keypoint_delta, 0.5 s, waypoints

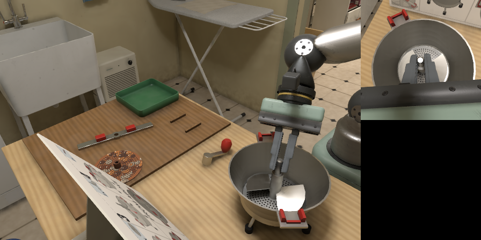R 164 404 412, -30 74 -60, -90 0 44, 11. Camera 1390, -4 57 82, 100 7 0

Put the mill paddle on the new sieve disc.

R499500500531502486472502515
